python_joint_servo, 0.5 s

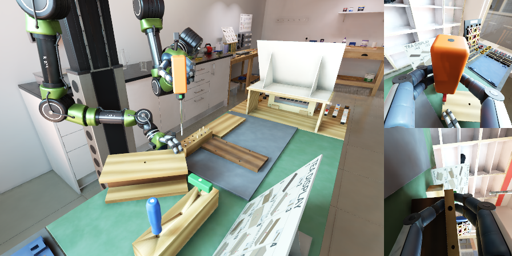R joints -43 -16 100 -46 -58 69, 496 -73 95, 99 -16 0, 0 0 100, 8, tips 0 -9 144, 12 16 146, -12 16 146. L joints -17 8 130 62 -90 66, 518 -73 385, 68 -62 -39, -68 -73 -2, 35, tips 0 25 144, 12 -27 146, -12 -27 146. Torso joints 688. Base. Camera 932 -538 534, -55 70 -46, 79 61 -1
right.servo_j([-0.756, -0.286, 1.752, -0.800, -1.010, 1.198])
right.gripper.move(0.008)
right.move_thumb(0.000, -0.009, 0.144)
right.move_index(0.012, 0.016, 0.146)
right.move_middle(-0.012, 0.016, 0.146)
left.servo_j([-0.301, 0.148, 2.266, 1.078, -1.567, 1.160])
left.gripper.move(0.035)
left.move_thumb(0.000, 0.025, 0.144)
left.move_index(0.012, -0.027, 0.146)
left.move_middle(-0.012, -0.027, 0.146)
torso.move(0.688)
base.move(0.000, 0.000, 0.000)

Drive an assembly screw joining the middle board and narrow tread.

right.servo_j([-0.753, -0.287, 1.754, -0.794, -1.011, 1.192])
right.gripper.move(0.000)
right.move_thumb(0.000, 0.026, 0.117)
right.move_index(0.012, -0.018, 0.127)
right.move_middle(-0.012, -0.019, 0.127)
left.servo_j([-0.613, 0.072, 2.209, 0.863, -1.314, 1.175])
left.gripper.move(0.020)
left.move_thumb(0.000, -0.013, 0.125)
left.move_index(0.012, 0.011, 0.128)
left.move_middle(-0.012, 0.011, 0.128)
